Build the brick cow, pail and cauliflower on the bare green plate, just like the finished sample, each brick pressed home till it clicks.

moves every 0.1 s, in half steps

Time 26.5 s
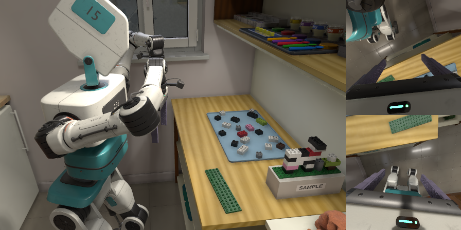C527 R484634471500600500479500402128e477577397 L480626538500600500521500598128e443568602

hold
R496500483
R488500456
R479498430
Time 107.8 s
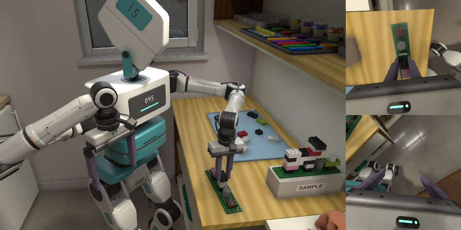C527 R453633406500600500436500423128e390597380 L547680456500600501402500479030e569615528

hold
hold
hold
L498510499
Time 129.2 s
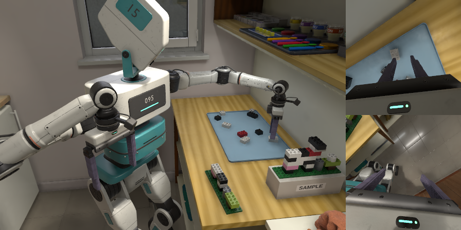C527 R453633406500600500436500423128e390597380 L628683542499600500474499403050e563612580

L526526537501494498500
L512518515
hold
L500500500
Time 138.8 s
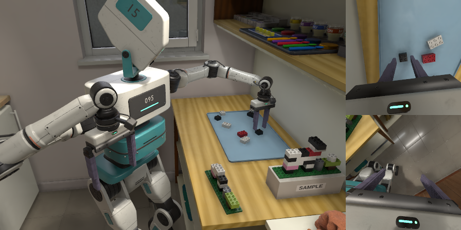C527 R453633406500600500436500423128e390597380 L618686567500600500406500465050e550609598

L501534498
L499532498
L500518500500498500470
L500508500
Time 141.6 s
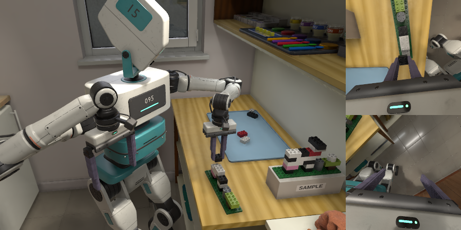C527 R453633406500600500436500423128e390597380 L544673479500600500402500479030e571617548

L489514480
hold
hold
L502500499
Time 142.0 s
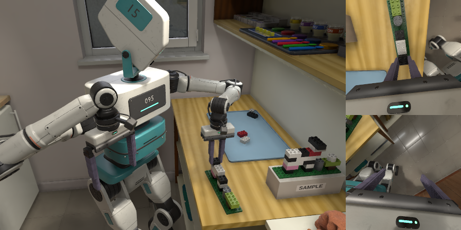C527 R453633406500600500436500423128e390597380 L542675477500600500402500478030e571618546

L501502498
L501506496
L501508496
hold
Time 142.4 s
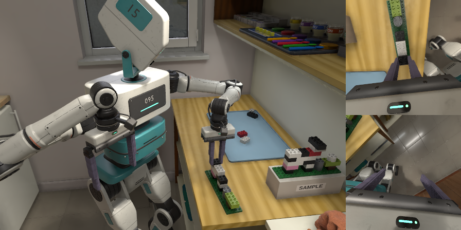C527 R453633406500600500436500423128e390597380 L542676476500600500402499479030e571619545

L502502499
hold
hold
L500504500
L500510500
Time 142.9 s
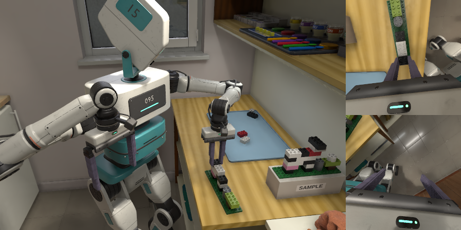C527 R453633406500600500436500423128e390597380 L543677476500600500402500479030e570619545

L500520500
L500528500502500501500
L500526500
hold
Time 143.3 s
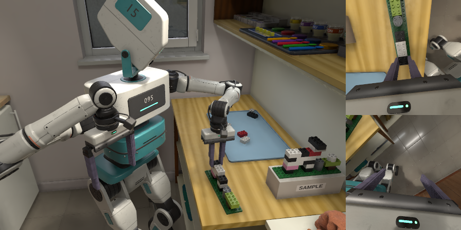C527 R453633407500600500436500423128e390597380 L543678476500600500402500479030e570619545

hold
hold
L500514500
L500504500498500501520
L500502500
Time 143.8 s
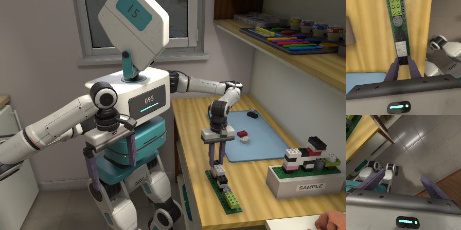C527 R453633406500600500436500423128e390597380 L542678476500600500402500479030e570619545

hold
hold
hold
L500500500
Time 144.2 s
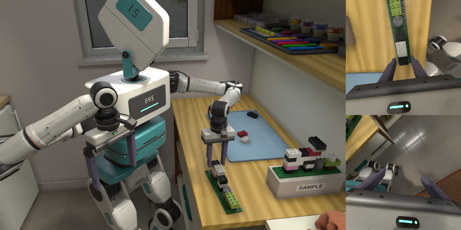C527 R453633406500600500436500423128e390597380 L543678476500600500402500479050e570620545

hold
hold
hold
L501466504
L504438515
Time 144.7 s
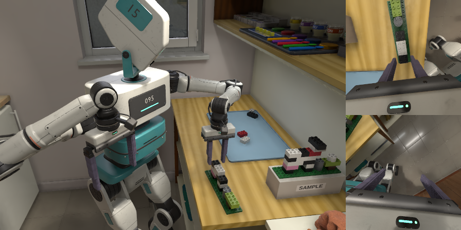C527 R453633406500600500436500423128e390597380 L543673476500600499402500479050e571618545

L513456557
L522488600
L526506621
L526510623
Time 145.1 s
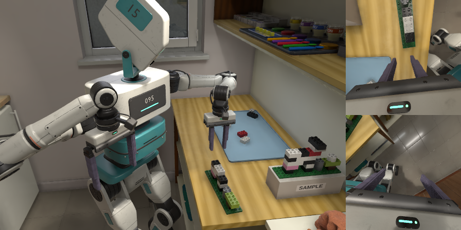C527 R453633406500600500436500423128e390597380 L548670498500600499402500479050e568615567

L526512621
L528512621
L528512623
L526512623
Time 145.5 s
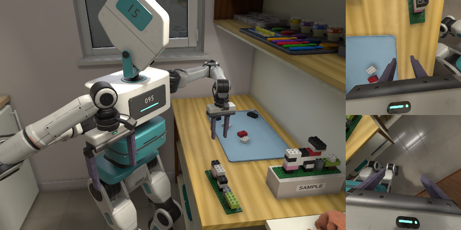C527 R453633406500600500436500423128e390597380 L554673526500600499402499479050e551608598

L528512623
L528512623e384458576
L529512625e385466559
L528512623502500499500e394470544
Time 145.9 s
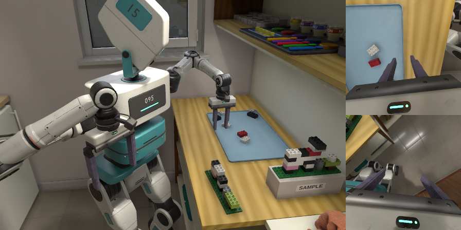C527 R453633406500600500436500423128e390597380 L560676553499600499402499478050e524598616

L526510623e408472528
L526510623e420478519
L526512623e439486510
L528512623e452490506
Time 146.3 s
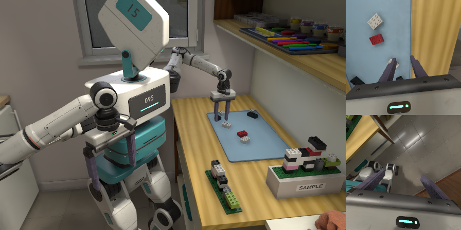C527 R453633406500600500436500423128e390597380 L566678580499600499402499478050e506593621

L528512621e464498505
L526512621e476498502
L528512621e486500502
L528510621e501512502
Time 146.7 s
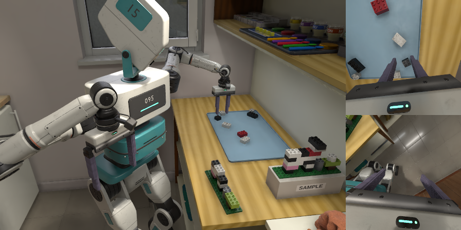C527 R453633406500600500436500423128e390597380 L572681608499600499402499478050e501593622

L526510613
L523514602
L519522574
L513526542
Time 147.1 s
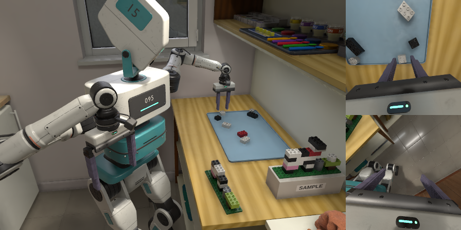C527 R453633406500600500436500423128e390597380 L576685627499600499402499478050e504596622

L507518519
hold
hold
L499500498502500499500
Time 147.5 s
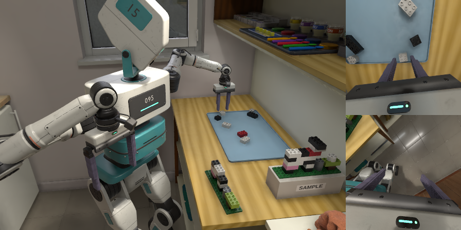C527 R453633406500600500436500423128e390597380 L577686629500600500402500479050e505597621

hold
hold
L500516500
L501534498
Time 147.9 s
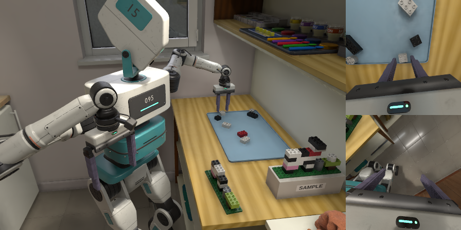C527 R453633406500600500436500423128e390597380 L576689629500600500402500479050e506597621

L503530497e506514500
L502518499
L500510500
hold
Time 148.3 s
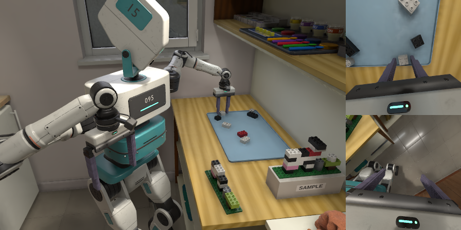C527 R453633406500600500436500423128e390597380 L577693629500600500402500479050e507599621

hold
L499498498499500498470
L500500500
L500502500500500500500
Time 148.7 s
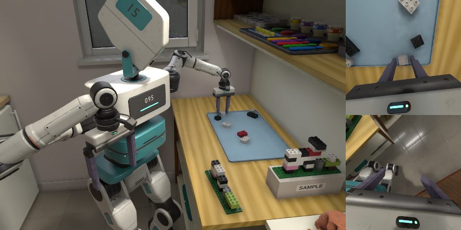C527 R453633406500600500436500423128e390597380 L577693629501600500402501479050e506599622

hold
hold
hold
hold
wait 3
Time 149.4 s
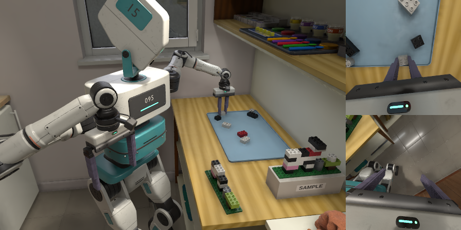C527 R453633406500600500436500423128e390597380 L577693628500600500402500479030e507599622

L500466500
L498434494
L492428463
L487440427e477482500
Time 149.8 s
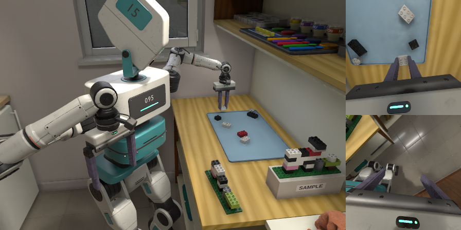C527 R453633406500600500436500423128e390597380 L576680623501600500402501479030e503595622

L484462399e485490500
L482484383e496492499
L480492377e508492498
L480494375e518496497
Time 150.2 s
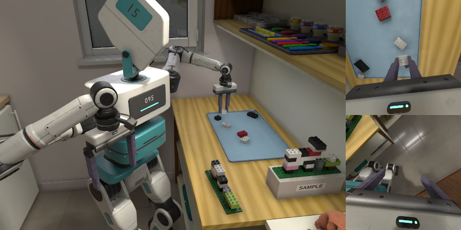C527 R453633406500600500436500423128e390597380 L572676597501600501402501479030e502592621

L480494375e530502496
L480494375e542508495
L480494375e556512492
L482494375e571516486
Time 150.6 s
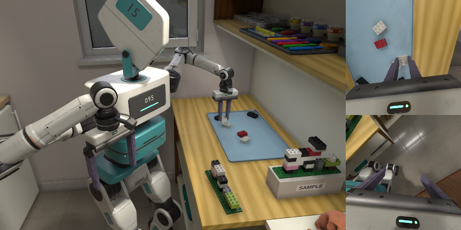C527 R453633406500600500436500423128e390597380 L567674569500600501402501479030e511593620

L480494375e585522476
L480494375e595528467
L480494375e604534454
L480494375
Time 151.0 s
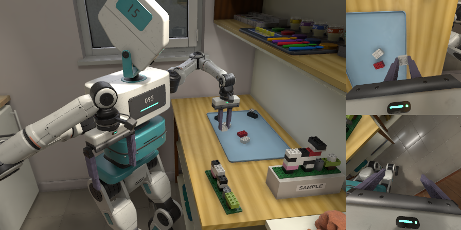C527 R453633406500600500436500423128e390597380 L562673541500600501402501479030e532600612

L480494375
L480492375
L480492375e599544389
L480494375e585538376
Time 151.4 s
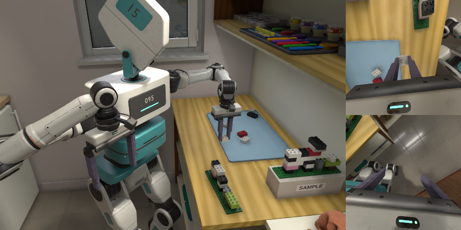C527 R453633406500600500436500423128e390597380 L558671513500600501402501479030e556610591

L480494375e571532368
L478494376e555520364
L478492376e540516368
L477492374e525512367
